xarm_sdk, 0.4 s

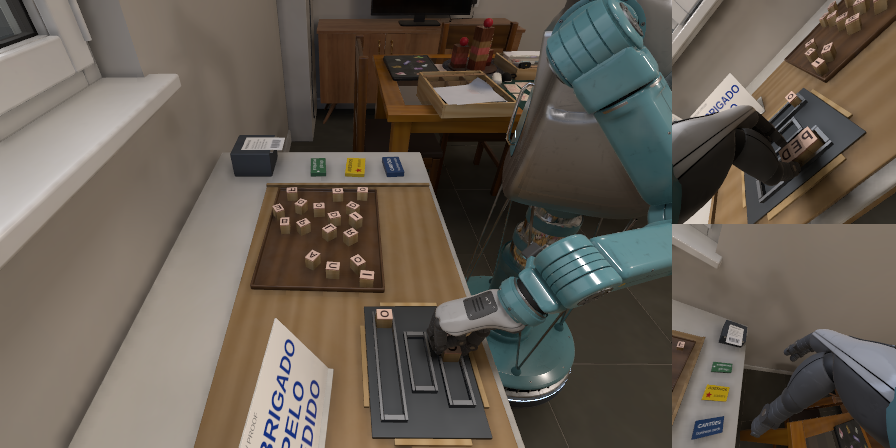R 477 74 448, 0 0 -100, 100 0 0, 96, tips 15 -12 123, 21 106 124, 4 106 125. L 100 562 43, 0 0 -100, -86 -51 0, 12, tips 15 -28 124, 15 -64 125, 7 -45 62. Base. Camera 83 921 555, 42 -65 -64, -84 -54 -1
right.set_servo_cartesian([477.3, 73.9, 448.4, -180.0, -0.2, 89.9])
right.set_gripper_position(850)
right.move_thumb(15.0, -12.0, 123.1)
right.move_index(21.2, 105.6, 124.3)
right.move_middle(4.0, 106.3, 125.3)
left.set_servo_cartesian([100.1, 561.7, 42.7, -179.8, -0.1, -59.4])
left.set_gripper_position(103)
left.move_thumb(14.9, -28.0, 124.0)
left.move_index(15.0, -64.2, 125.2)
left.move_middle(6.7, -45.0, 62.3)
base.move(0.0, 0.0, 0.0)

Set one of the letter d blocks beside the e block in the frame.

right.set_servo_cartesian([477.1, 73.8, 448.3, -180.0, -0.2, 89.9])
left.set_servo_cartesian([100.2, 561.2, 42.0, -179.8, -0.1, -59.4])
left.set_gripper_position(146)
left.move_thumb(14.5, -25.1, 124.3)
left.move_index(14.9, -67.1, 125.7)
left.move_middle(6.6, -45.1, 62.2)
base.move(-0.1, 0.0, 0.0)
